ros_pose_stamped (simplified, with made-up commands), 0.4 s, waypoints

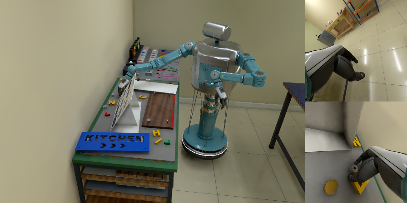R 645 -529 850, 0 -1 -100, 94 -33 0, 22, tips 15 21 125, 15 73 125, 6 43 74. L 468 226 937, 0 0 -100, -46 -89 0, 24, tips 16 -19 125, 15 -74 126, 7 -43 74. Base. Camera 1955 671 1820, -71 -49 -50, -58 82 2
right_pose: {position: {x: 0.6454, y: -0.5290, z: 0.8504}, orientation: {x: 0.817, y: 0.577, z: -0.001, w: 0.003}}
right_gripper: {position: 0.0225}
right_thumb: {thumb_x: 0.0150, thumb_y: 0.0208, thumb_z: 0.1245}
right_index: {index_x: 0.0153, index_y: 0.0732, index_z: 0.1255}
right_middle: {middle_x: 0.0062, middle_y: 0.0434, middle_z: 0.0744}
left_pose: {position: {x: 0.4675, y: 0.2264, z: 0.9366}, orientation: {x: 0.971, y: -0.239, z: -0.001, w: 0.000}}
left_gripper: {position: 0.0241}
left_thumb: {thumb_x: 0.0155, thumb_y: -0.0194, thumb_z: 0.1245}
left_index: {index_x: 0.0153, index_y: -0.0738, index_z: 0.1257}
left_middle: {middle_x: 0.0066, middle_y: -0.0433, middle_z: 0.0740}
base: {forward: 0.0000, left: 0.0000, turn_left: 0.000}

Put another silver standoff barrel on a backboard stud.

right_pose: {position: {x: 0.6454, y: -0.5291, z: 0.8446}, orientation: {x: 0.817, y: 0.576, z: -0.001, w: -0.001}}
right_gripper: {position: 0.0227}
right_thumb: {thumb_x: 0.0152, thumb_y: 0.0206, thumb_z: 0.1245}
right_index: {index_x: 0.0151, index_y: 0.0732, index_z: 0.1255}
right_middle: {middle_x: 0.0061, middle_y: 0.0437, middle_z: 0.0745}
left_pose: {position: {x: 0.4680, y: 0.2263, z: 0.9364}, orientation: {x: 0.971, y: -0.239, z: -0.001, w: 0.001}}
left_gripper: {position: 0.0247}
left_thumb: {thumb_x: 0.0156, thumb_y: -0.0193, thumb_z: 0.1245}
left_middle: {middle_x: 0.0066, middle_y: -0.0441, middle_z: 0.0734}
base: {forward: 0.0002, left: 0.0001, turn_left: -0.001}
